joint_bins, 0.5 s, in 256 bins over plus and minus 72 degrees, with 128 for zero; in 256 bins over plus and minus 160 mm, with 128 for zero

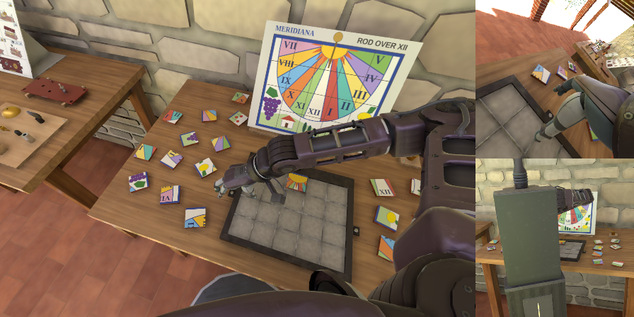R joints 78 52 -110 126 60 -35 9, 359 -59 908, 0 -1 -100, 27 96 -1, 79, tips 13 -7 104, 20 85 106, 5 85 105, -8 34 55, -18 33 50. Torso joints 723. Base. Camera 121 -16 1432, 55 -11 -83, -19 -98 0

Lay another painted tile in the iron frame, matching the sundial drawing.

123 97 132 119 119 121 142 250 128 128 128 128 128 128 128 128 128 128 128 128 128 128 128 128 128 128 128
